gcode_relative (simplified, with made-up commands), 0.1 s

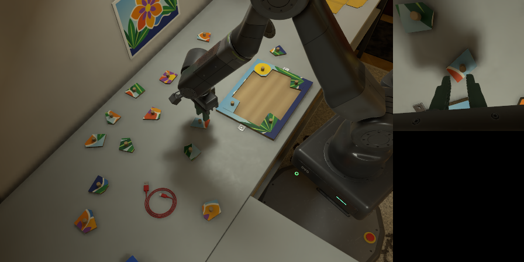R 278 -416 57, 0 0 -100, -1 -100 0, 24. Base. Camera 653 114 937, -30 -47 -83, -77 63 -8

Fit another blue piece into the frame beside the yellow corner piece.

G91 G1 X1.5 Y-1.7 Z-2.2
